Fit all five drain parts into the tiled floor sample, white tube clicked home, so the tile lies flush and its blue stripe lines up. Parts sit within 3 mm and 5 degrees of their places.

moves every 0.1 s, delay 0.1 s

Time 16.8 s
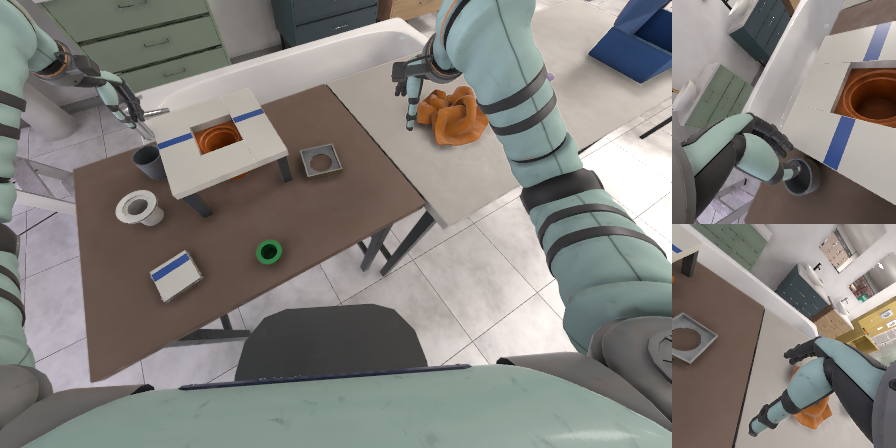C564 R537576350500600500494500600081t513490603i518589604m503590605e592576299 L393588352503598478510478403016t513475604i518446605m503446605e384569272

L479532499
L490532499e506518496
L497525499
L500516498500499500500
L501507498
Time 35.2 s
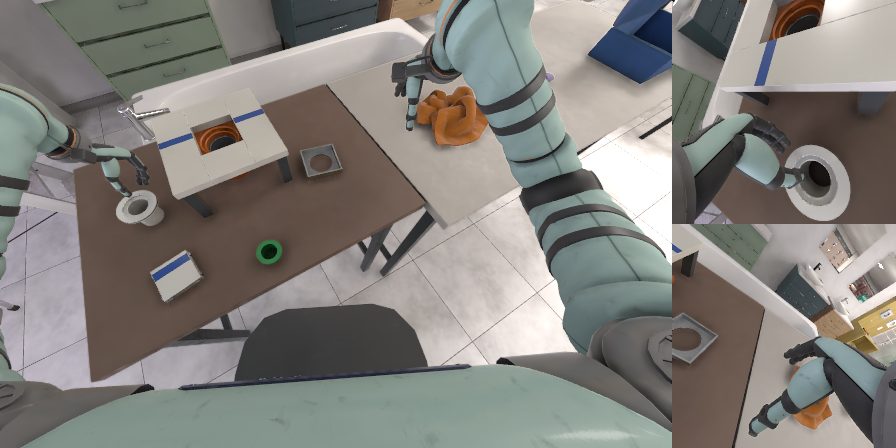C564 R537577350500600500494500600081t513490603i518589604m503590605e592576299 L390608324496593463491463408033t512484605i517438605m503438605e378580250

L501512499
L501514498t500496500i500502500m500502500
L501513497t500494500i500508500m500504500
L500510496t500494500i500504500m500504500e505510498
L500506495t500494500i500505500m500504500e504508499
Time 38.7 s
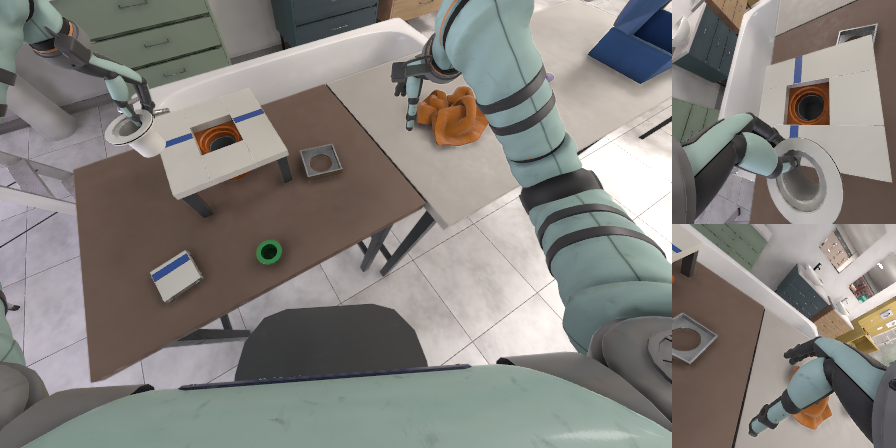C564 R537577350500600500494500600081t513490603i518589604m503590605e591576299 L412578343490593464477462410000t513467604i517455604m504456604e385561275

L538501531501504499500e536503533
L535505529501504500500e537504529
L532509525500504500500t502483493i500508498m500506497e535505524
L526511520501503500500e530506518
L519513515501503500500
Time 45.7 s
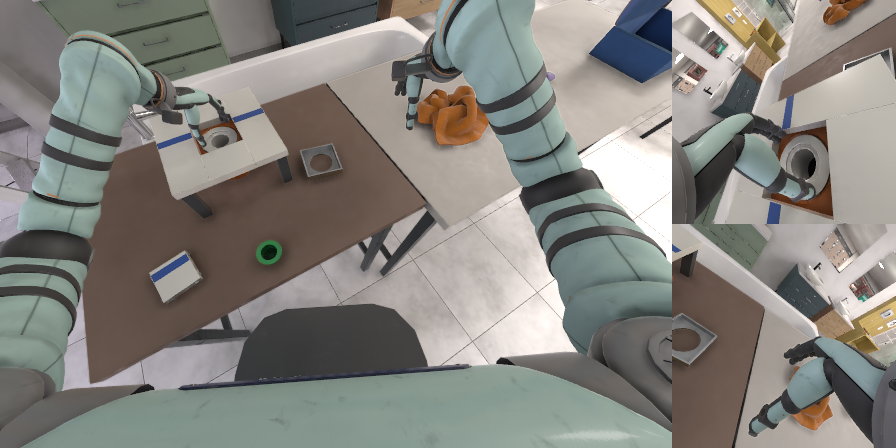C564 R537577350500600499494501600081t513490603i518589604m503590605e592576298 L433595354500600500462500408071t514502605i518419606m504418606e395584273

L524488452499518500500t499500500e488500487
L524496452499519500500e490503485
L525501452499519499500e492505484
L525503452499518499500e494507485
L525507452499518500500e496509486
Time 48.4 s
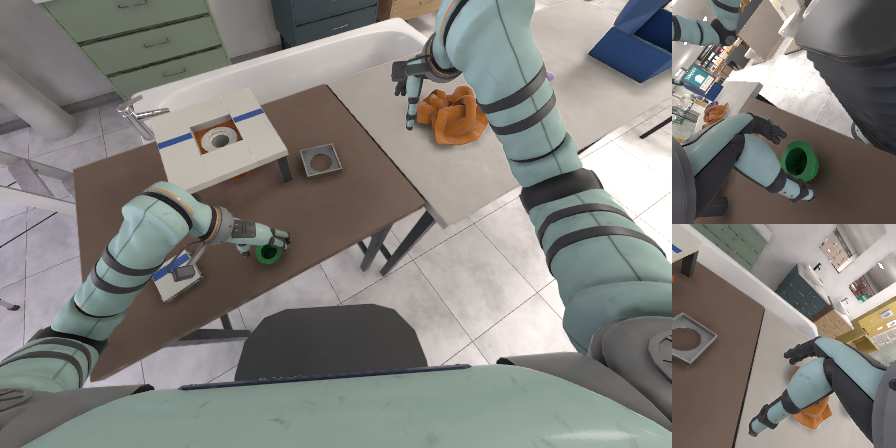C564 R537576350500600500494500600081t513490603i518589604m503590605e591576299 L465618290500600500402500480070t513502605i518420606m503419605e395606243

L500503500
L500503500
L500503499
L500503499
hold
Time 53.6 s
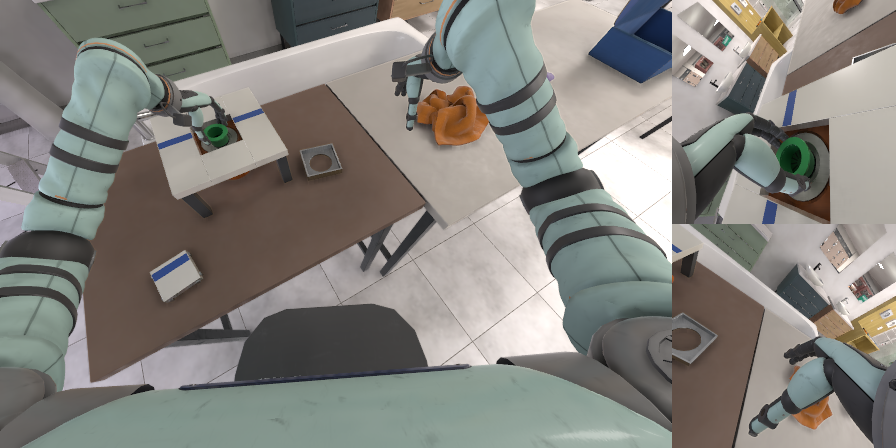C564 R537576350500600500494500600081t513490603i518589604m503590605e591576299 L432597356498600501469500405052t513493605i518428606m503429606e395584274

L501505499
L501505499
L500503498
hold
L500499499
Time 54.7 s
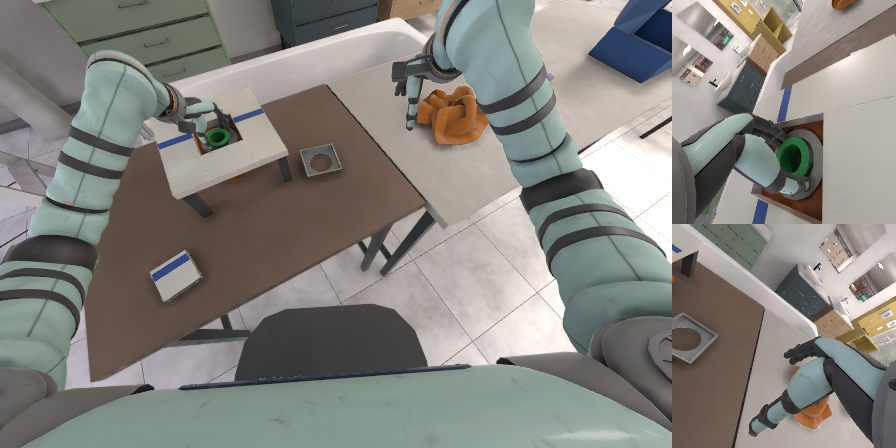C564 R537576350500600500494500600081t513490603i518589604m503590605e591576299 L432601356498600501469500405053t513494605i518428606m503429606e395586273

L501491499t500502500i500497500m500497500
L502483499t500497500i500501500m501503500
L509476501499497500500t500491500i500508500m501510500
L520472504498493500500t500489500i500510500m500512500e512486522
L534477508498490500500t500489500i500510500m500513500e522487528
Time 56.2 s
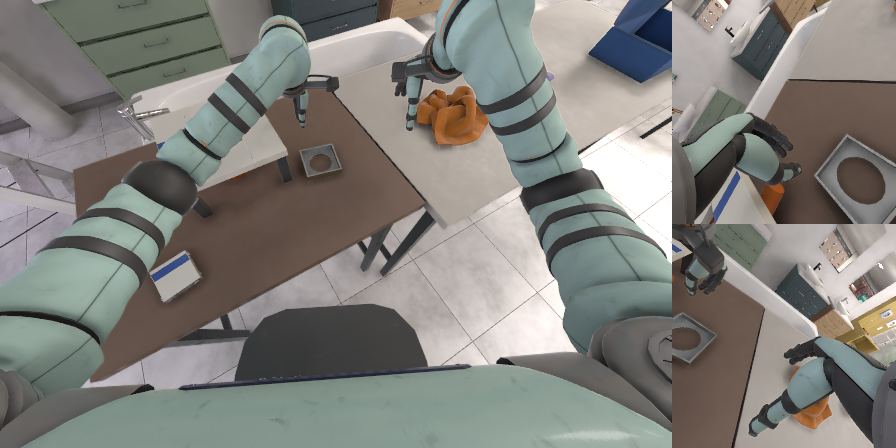C564 R537577350500600500494500600081t513490603i518589604m503590605e591576299 L484601369501599489517489402019t512476604i518445605m503445605e435575299

L511536502499491499500
L505528500500494499500
L501519499500497499500
L499509499
hold
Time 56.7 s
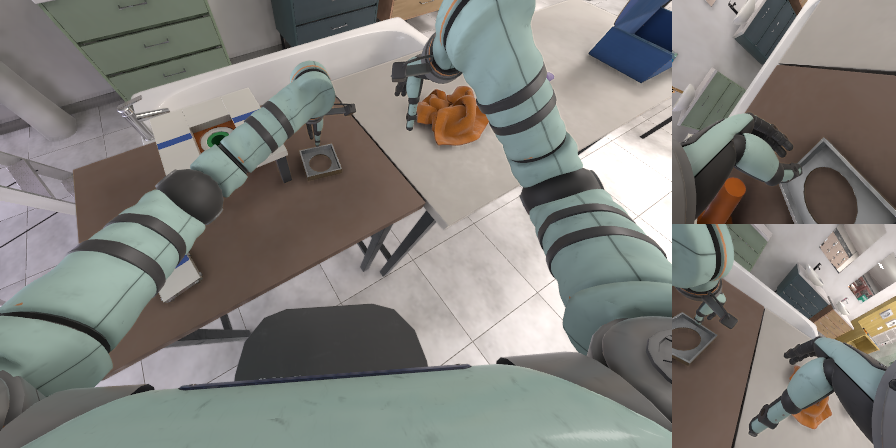C564 R537576350500600500494500600081t513490603i518589604m503590605e591576299 L489617371503599488528487405020t512477605i518445606m503445605e444579297

L499499498
hold
hold
L499500499
L499502499
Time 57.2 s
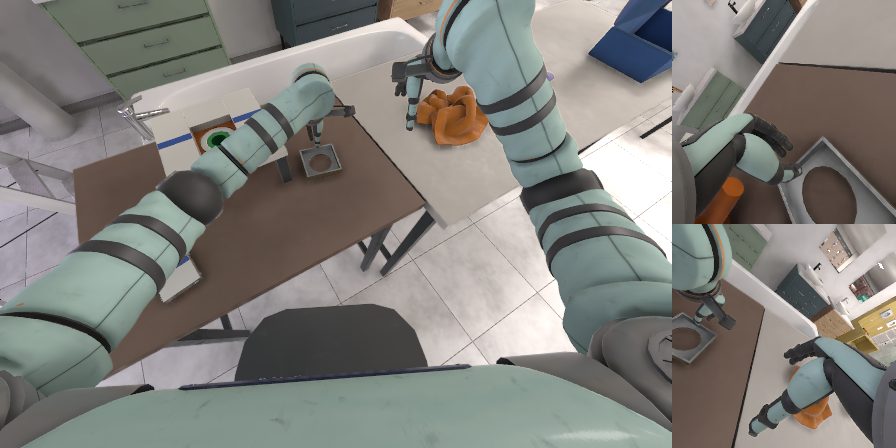C564 R537577350500600500494500600081t513490603i518589604m503590605e591576299 L489618371504599488528487405020t512477605i518445606m503445605e444579297

L499504498
L499504498
L499504498
L499504498
L499504498
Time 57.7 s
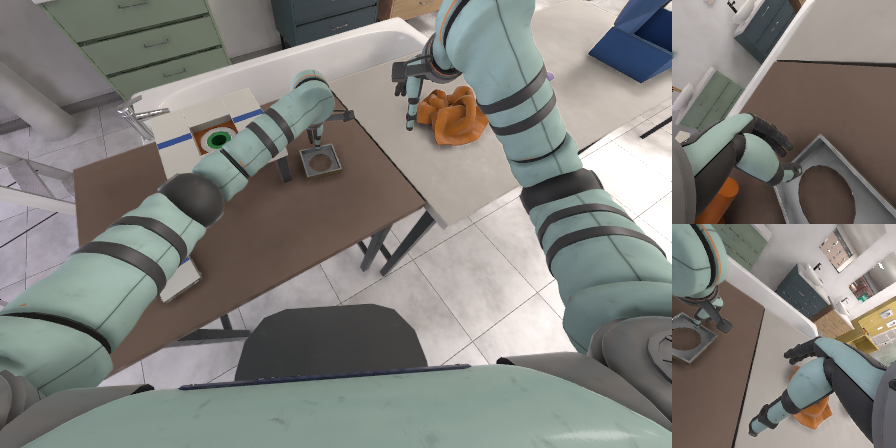C564 R537577350500600500494500600081t513490603i518589604m503590605e591576299 L489621370504599488528487405020t512477605i518445606m503445605e444580297

L499504498
L499504498
L499503499
L499503499
L500503498
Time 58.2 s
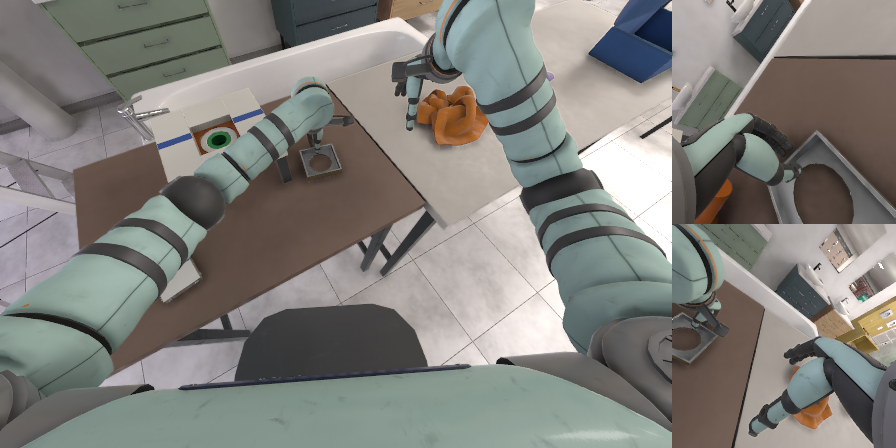C564 R537577350500600500494500600081t513490603i518589604m503590605e591576299 L489624370504599488528487405020t512477605i518445606m503445605e444581296

L500501498
L499499499
Lt500496500i500504500m500502500
Lt500494500i500506500m500505500
Lt500494500i500506500
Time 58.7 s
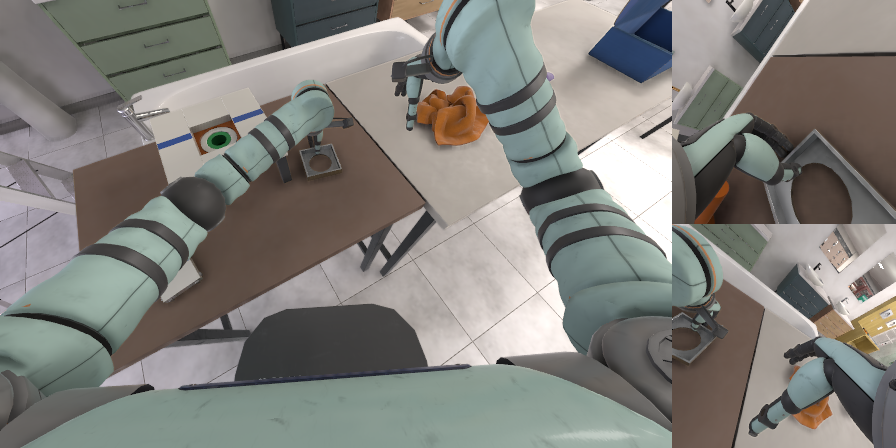C564 R537577350500600500494500600081t513490603i518589604m503590605e591576299 L489625370504599488528487405017t512475605i518446606m503445605e445581296

Lt500495500i500506500m500505500
Lt500495500i500506500m500505500
Lt500495500i500507500m500505500
Lt500495500i500506499m500505500
Lt500499500i500502499m500505500
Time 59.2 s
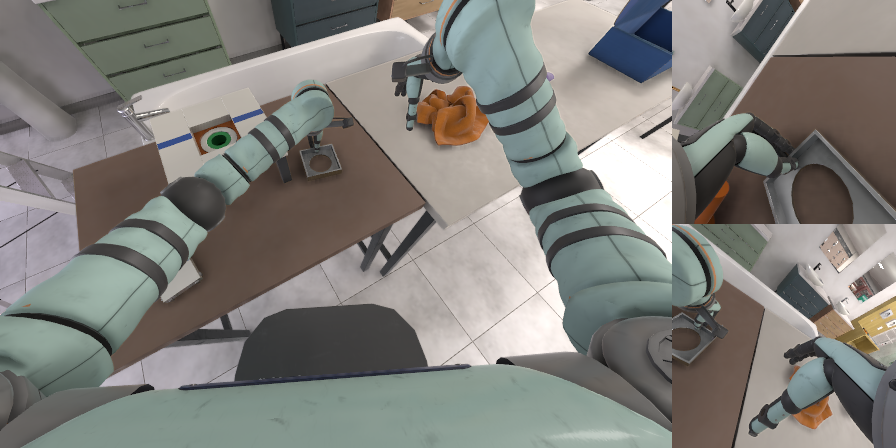C564 R537577350500600500494500600081t513490603i518589604m503590605e591576299 L489625370504599488528487405002t512469605i518454606m503453605e445581296

Lt501492497i499506498m500501499
Lt502479491i499514494m500504497
Lt504469484i498521490m501508495
Lt505467481i496523487m501510494
L500497498i495520489
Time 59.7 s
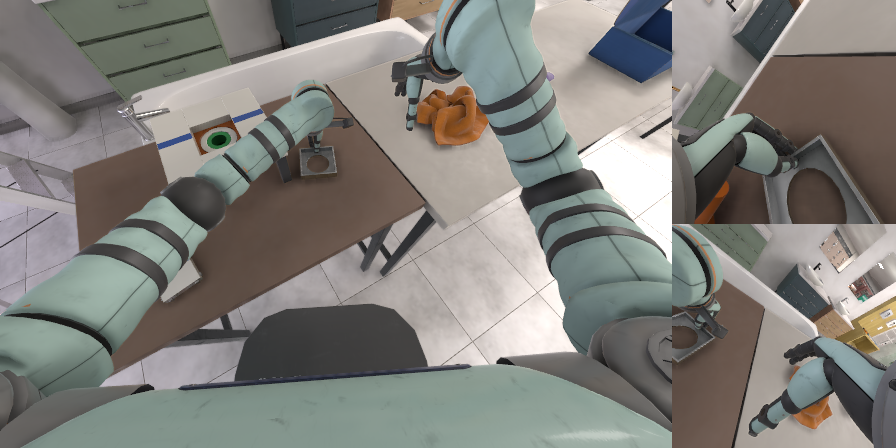C564 R537577350500600500494500600081t513490603i518589604m503590605e591576299 L489625370504599488528487405000t512467605i521458605m504454605e445581296

L500493498m500511494
L500487499
L501478499501504500500i498521489
L504471499501509500500
L506464500501514501500
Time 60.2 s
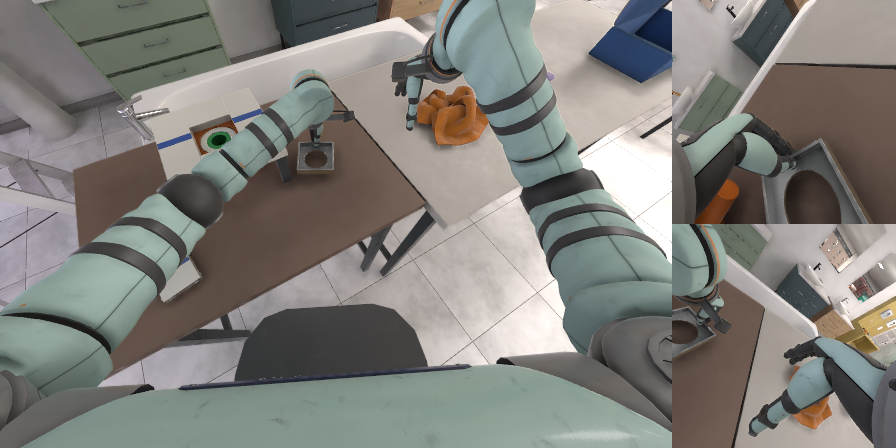C564 R537577350500600500494500600081t513490603i518589604m503590605e591576299 L489618370503599489524489404000t510467604i517458605m506454605e444580296

L507458500501517500500e495481509
L508456499501518500500t509467482e495479509
L506455499501519500500
L500457497501519500500
L490463496501518500500
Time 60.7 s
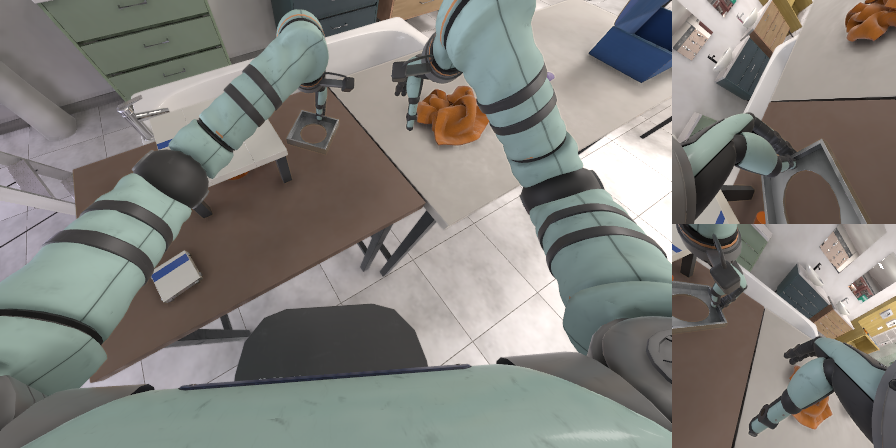C564 R537576350500600500494500600081t513490603i518589604m503590605e591576299 L493596371499600491491491401000t511467604i518458605m506454605e441571300

L478475495501518499500t510467481i498520489m498512494
L468487495501518499500
L464495494501519500500
L463499493501519500500
L463500492501518499500
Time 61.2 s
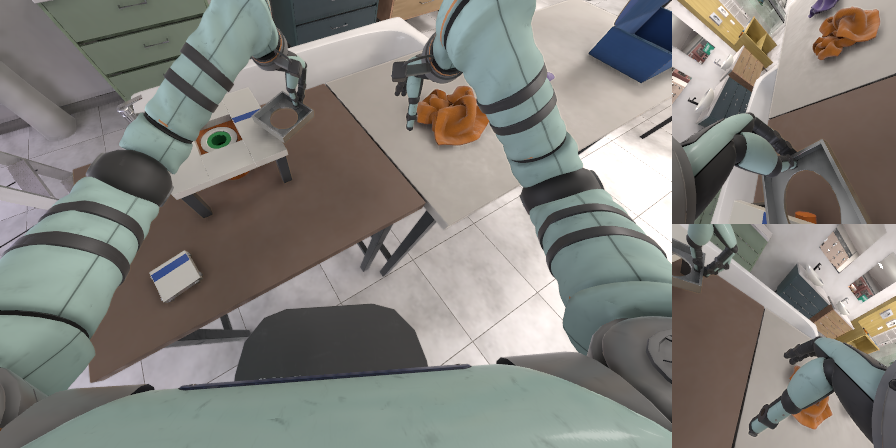C564 R537576350500600500494500600081t513490603i518589604m503590605e591576299 L479587369497600495457494410000t511467605i518458605m508455605e428570299

L463500492501518499500m497512493
L463499492501518499500
L463499491500518500500
L462500491500519500500t509467481m502506497
L463502491500518499500t507466480i498522488m502503499
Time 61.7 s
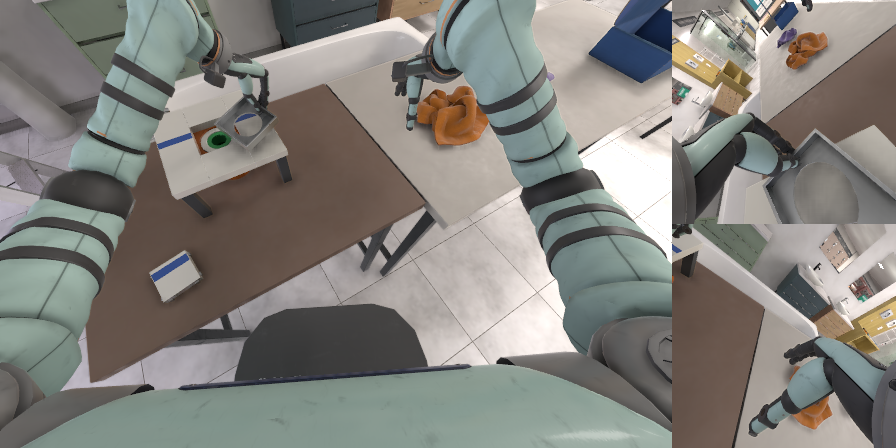C564 R537576350500600500494500600081t513490603i518589604m503590605e591576299 L458588365497600498428497431000t514467605i518457606m502458603e412574293

L467504491500516499500
L472506492500514500500m502505497
L479506495500509500500
L487506497500504500500t506467481i498523487m501507496
L494503498
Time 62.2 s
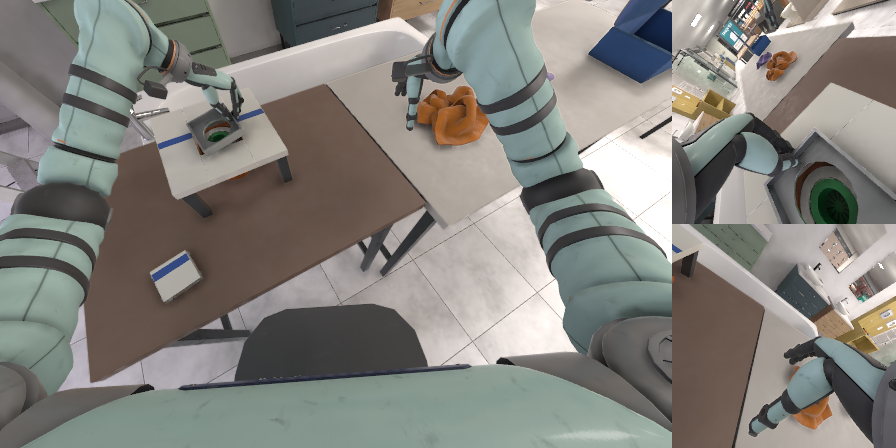C564 R537576350500600500494500600081t513490603i518589604m503590605e592576299 L444591362499600499414499450000t515467605i518456606m504456604e405575288

hold
hold
hold
L501497501500505504500
L502496503500509507500
L502496502504506503500
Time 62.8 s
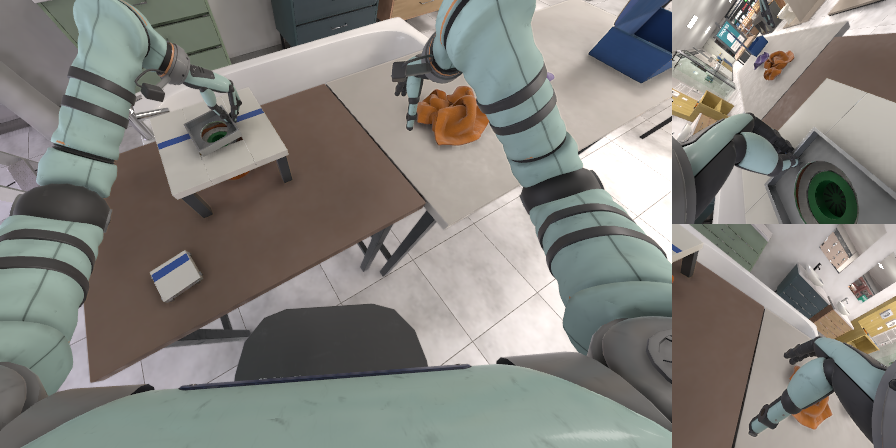C564 R537576350500600500494500600081t513490603i518589604m503590605e592576299 L442592362497600499412497453000t515467605i518456606m504457604e405574288

L501498498507501498500t504467481
L500499495505500498500
L500500494501500499500
L500502496496500498500
L500503500493501497500
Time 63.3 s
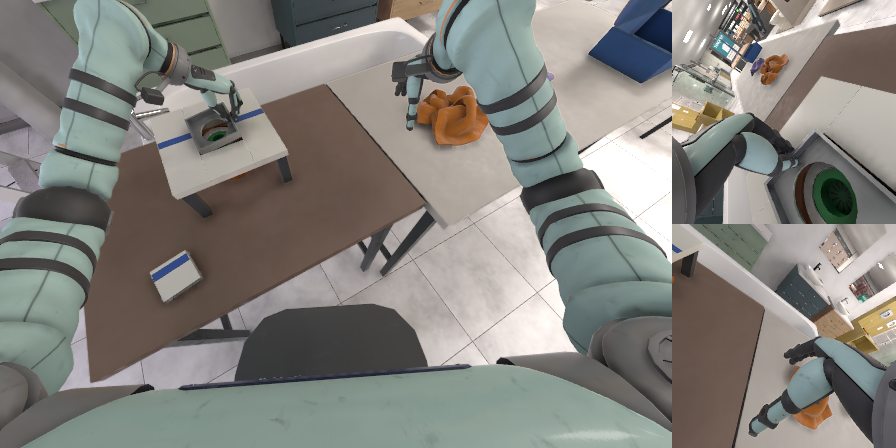C564 R537576350500600500494500600081t513490603i518589604m503590605e592576299 L442592362496600506409499458000t514467605i518456606m504456604e404576287

L499503500494501498500
L499503499
L499503499499500502500
L500503499499500503500
L500501499499500502500
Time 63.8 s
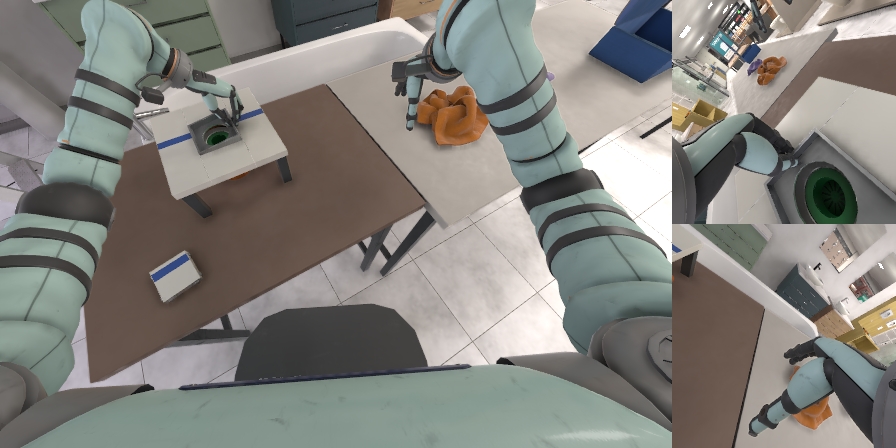C564 R537576350500600500494500600081t513490603i518589604m503590605e591576298 L442595362498600498409497459000t514466604i518456606m504456604e406575288

hold
hold
L500499499503500493500t502482493i499513495m500503499
L500500499507500485500t500501500i500501500m500501500
L500501498508500483500i499499500m500499500e501522489
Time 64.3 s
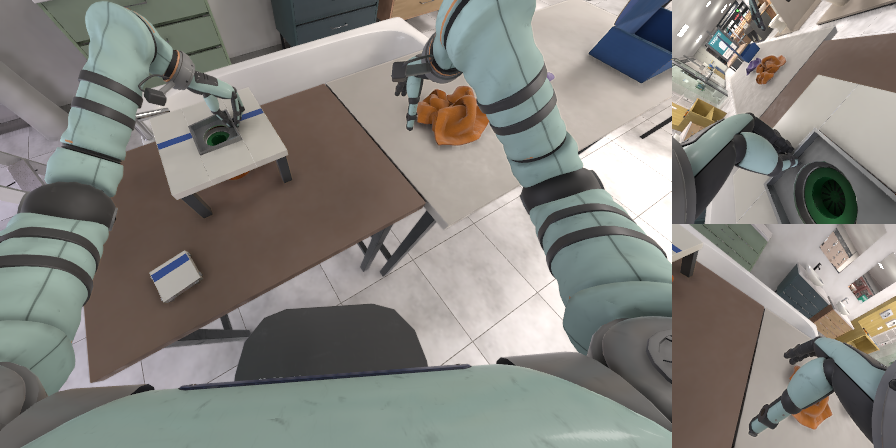C564 R537576350500600500494500600081t513490603i518589604m503590605e591576299 L442596362501600499409500459000t514467605i518456606m504456604e406576288

L500502498508500483500t500498500i499500500m500500499
L500503499508500483500t500498499i499499499m500499499
L500503500507500484500i500499500m500499500
L502503500505500489500t500502499i500491500m500493501
L503502500t500499499i500493500m500496501
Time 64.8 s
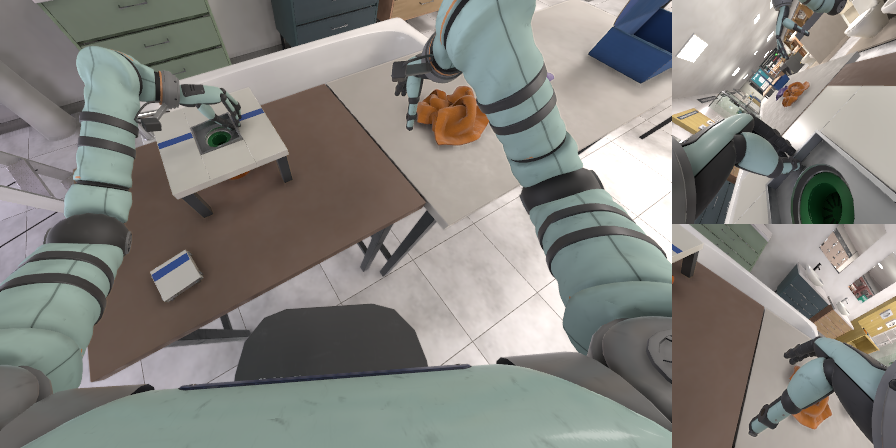C564 R537576350500600500494500600081t513490603i518589604m503590605e591576299 L442597362530595512414532461003t514471606i518456606m504456603e406587281

L504495500501500499500t499504498i500487499m500491501
L502487498500500500500t499510498i500484498m500486501
L498481488499499502500t499516498i500485500m500482501
L494479475499498503500t499517500i500486501m500482501
L489482463499497504500t500517501i500486501m500482500
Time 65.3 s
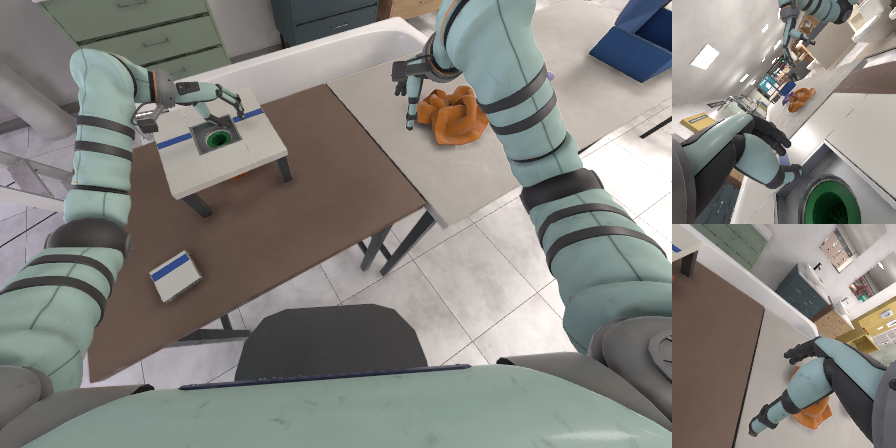C564 R537576350500600500494500600081t513490603i518589604m503590605e591576298 L442593360535592515416538461030t513481604i518437604m504439605e404587279

L486486456498497504500t500516501i500485500m500482500
L486490453497497504500t500515500i500483499m500482499e474503468
L485493452497497505500t500513499i500487499m500488500e475501466
L485495452497497505500e475498463
L486497452496497505500t500504499e476496462
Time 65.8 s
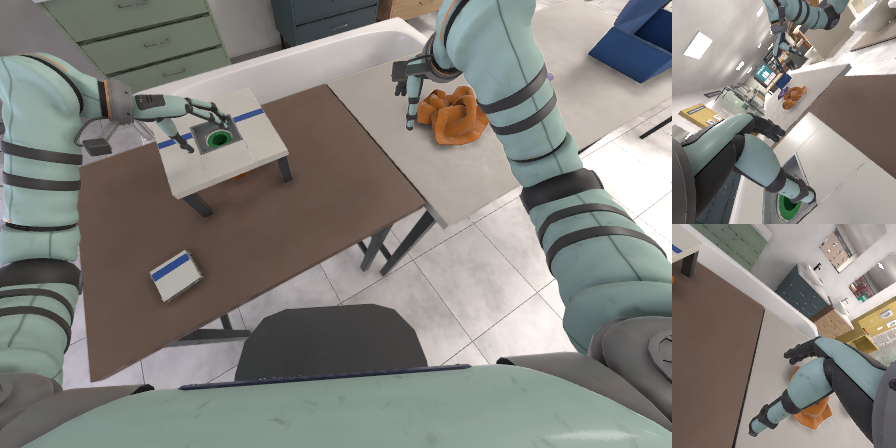C564 R537576350500600500494500600081t513490603i518589604m503590605e592576299 L436587340528595514416531455077t513504605i518415605m504414605e389589262

L486499452496497505500e479495460
L485501452496497505500e482495457
L485504452496497505500e485495455
L485507453496497504500e489497454
L485510454496496505500e494499453
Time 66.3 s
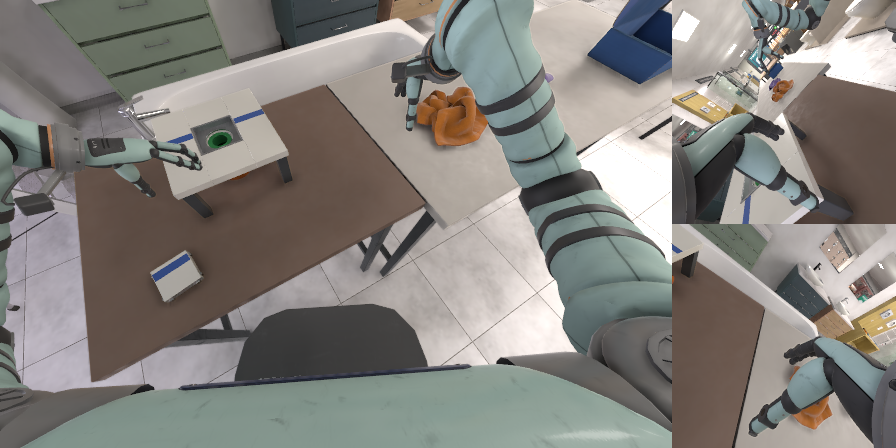C564 R537577350500600500494500600081t513490603i518589604m503590605e591576299 L426588312516598511417519447080t512510603i518412605m504411606e378587239

L486514454496496505500e499501452
L487519456496497505500e505505452
L488524459496497505500e511509454
L489530465496496505500
L491536471496497505500
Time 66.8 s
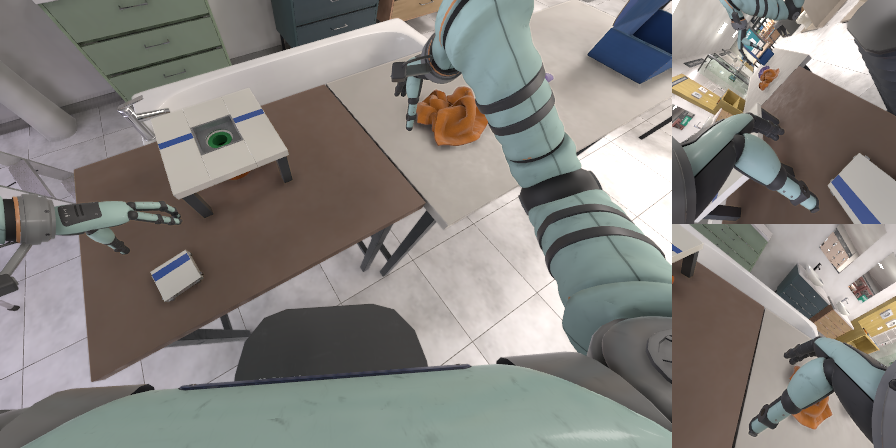C564 R537577351500600500494500600081t513490603i518589604m503590605e591576299 L418598288507600506420509441080t512510603i518412605m504411606e380590212

L494536480496497504500
L497533488497497503500e521517485
L499525494498498503500e517516493
L500516498
L500508499
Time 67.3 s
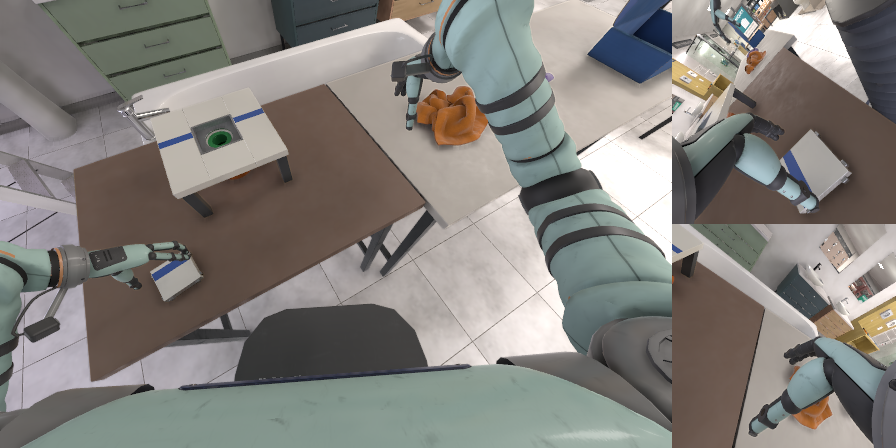C564 R537576351500600500494500600081t513490603i518589604m503590605e591576299 L415616278501600500423501436080t512510603i518412605m504411606e391598198

hold
hold
hold
L501500500
L501502500
L501503500
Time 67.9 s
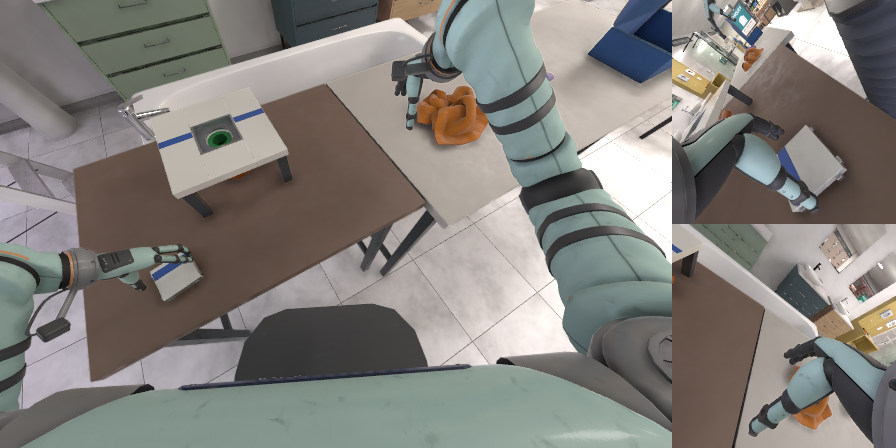C564 R537576350500600500494500600081t513490603i518589604m503590605e591576299 L415619278500600500423500436080t512510603i518412605m504411606e393600198

L501504500
L501504499
L501503499
L501503499500501500500
L501503499
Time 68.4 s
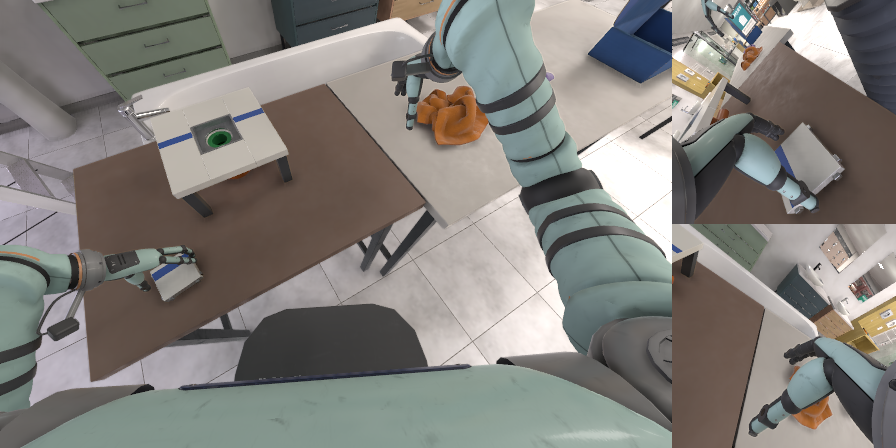C564 R537576350500600500494500600081t513490603i518589604m503590605e591576299 L415621279500600500423500436080t512510603i518412605m504411606e394601197

L500503500
L500504500
L501504499
L501503499
hold
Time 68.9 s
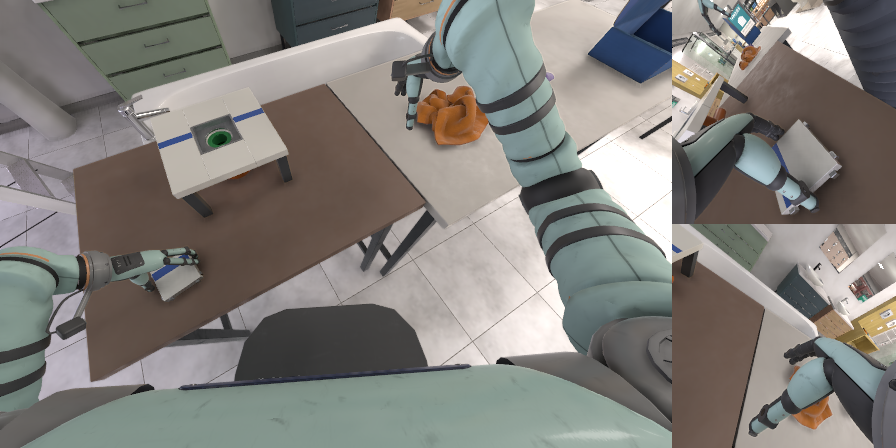C564 R537576350500600500494500600081t513490603i518589604m503590605e591576299 L415624279500600500423500437080t512510603i518412605m504411606e396602197

hold
Lt500498501i500503501m500503500
Lt500492501i500509501m500508500
Lt500493502i500505501m499500500
Lt500492502i500503501m500501500
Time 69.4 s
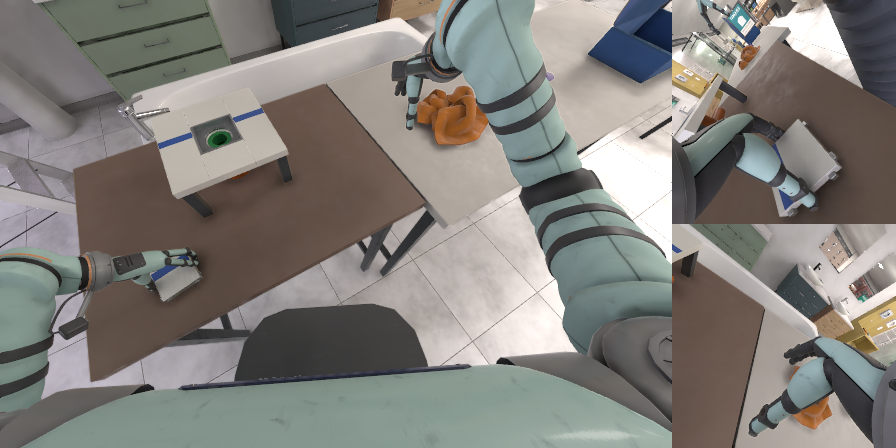C564 R537576350500600500494500600081t513490603i518589604m503590605e591576299 L415625279500600500423500437080t512509603i518416606m504415606e396603197

Lt501483504i500507501m500502500
Lt501476503i499513502m500507500
L501498499i499515503
L501494499t501477503i499517502m500508501
L501488499t501478502i500518502m500508500e496497503
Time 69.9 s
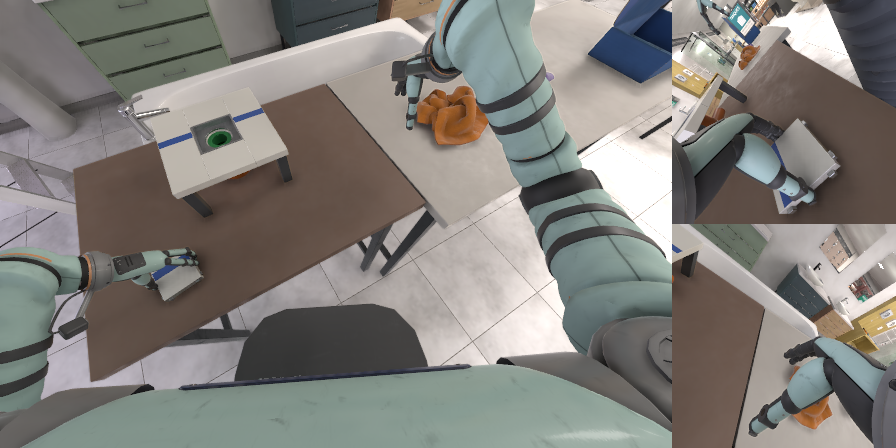C564 R537576350500600500494500600081t513490603i518589604m503590605e591576299 L415624279500600500423500437077t512505605i518415606m503415605e396602197

L501481499
L501473501500501500500m500506500
L501465505500502500500
L502460509500502500500e471477522
L504457516500502500500e470475531
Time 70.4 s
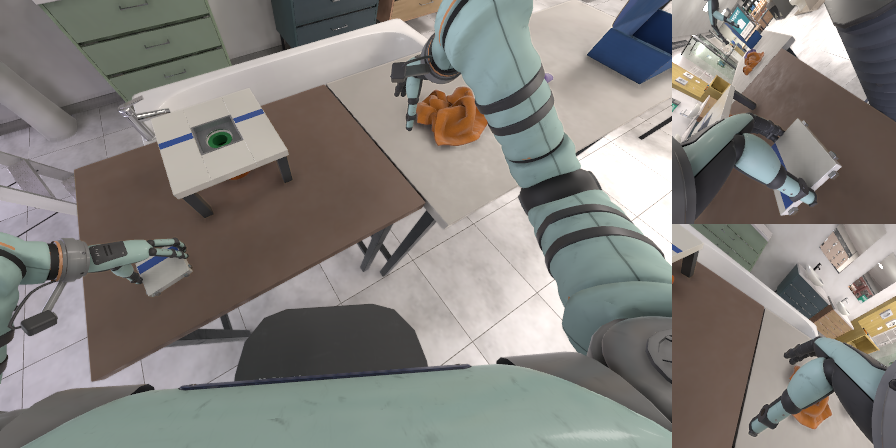C564 R537577351500600500494500600081t513490603i518589604m503590605e591577299 L416611281500600500421500438076t513506605i518417606m503417605e388596201

L506457523500502500500e470471540
L508460531501503500500
L509465537
L510471542500502499500e488476553
L511478544500503499500e496482555
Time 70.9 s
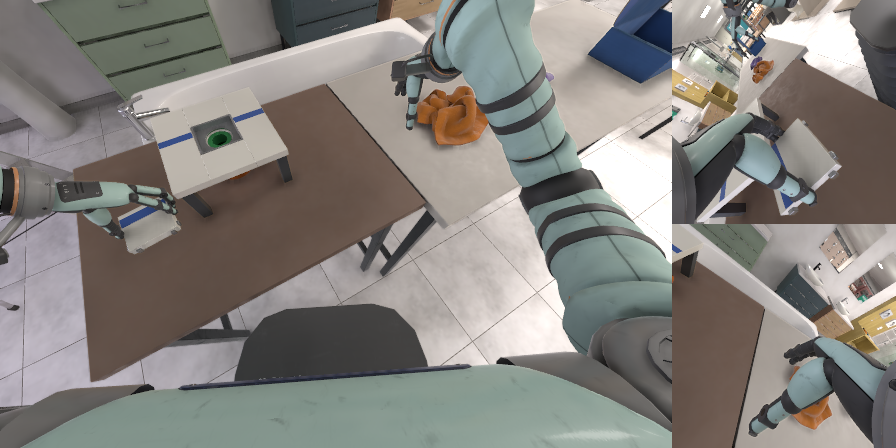C564 R537576350500600500494500600081t513490603i518589604m503590605e591576299 L419590297499600500419499442076t513506605i518417606m503417605e373579223

L511483547501503500500e503488553
L511487549501502500500e509493553
L512492549501502500500e514497551
L513496549501503500500e519502549
L513499549502503500500e524505548
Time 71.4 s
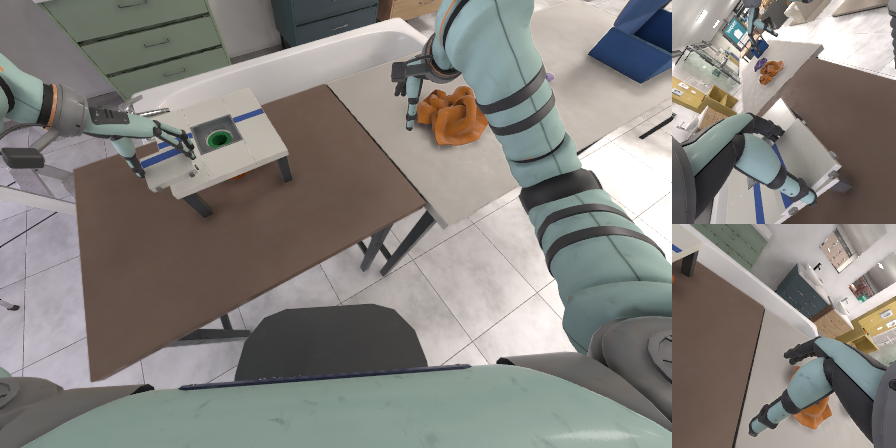C564 R537576350500600500494500600081t513490603i518589604m503590605e591576299 L425584324500600499416499446076t513506605i518417606m503417605e375572252

L513502549502503500500e528506545
L512505547e530505541
L511507543501502500500
L510509535501502500500
L509511527501502501500
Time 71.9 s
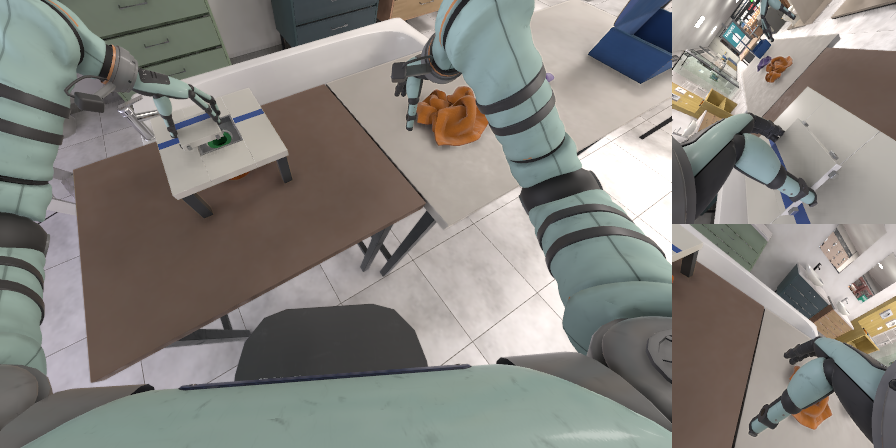C564 R537577350500600500494500600081t513490603i518589604m503590605e591576299 L430586349500600499414500449076t513506605i518417606m503417605e389573275

L506512516
L504511506
L502507501
hold
L501499499
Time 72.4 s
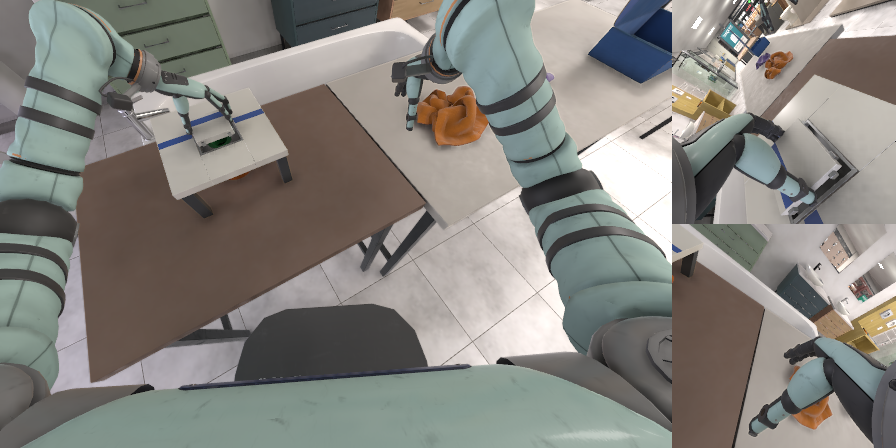C564 R537577350500600500494500600081t513490603i518589604m503590605e591576299 L432592356500600500413500450076t513506605i518417606m503417605e395574281

hold
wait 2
L501500499499500500500
L501502500498500499500
L501503500497500499500
L501504500497500499500
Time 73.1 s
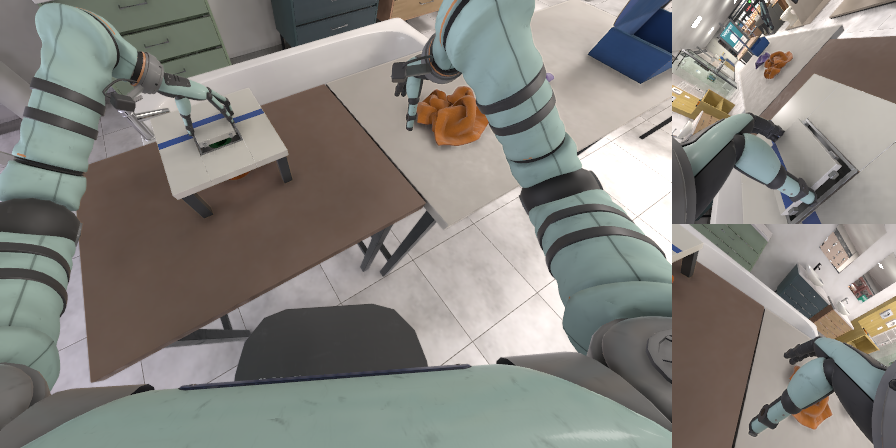C564 R537577350500600500494500600081t513490603i518589604m503590605e591576299 L432593356501600497413499451076t513506605i518417606m503417605e396575281

L501503500498500499500
L501502500
L500500499
L499499499501500500500t500478503i499515502m501506501
L500499499504500502500
